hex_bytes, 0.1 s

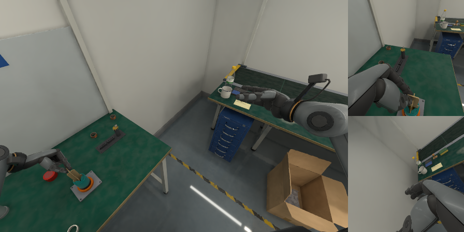R 237 288 402, -85 20 49, 53 34 78, 96, tips 17 -13 122, 29 106 123, 6 107 125, -18 107 121. L -440 557 259, 50 84 -20, -3 -21 -98, 0, tips 16 -40 123, 24 -51 125, 6 -45 63, -14 -43 56. Base. Head -10 45. Camera 726, 0 70 71, 100 0 0

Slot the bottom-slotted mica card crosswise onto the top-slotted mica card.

80080080080080080000080080080080080080080080080080080080080680680480D7F2804FFF800800800800800800800800800800800800800800800800800
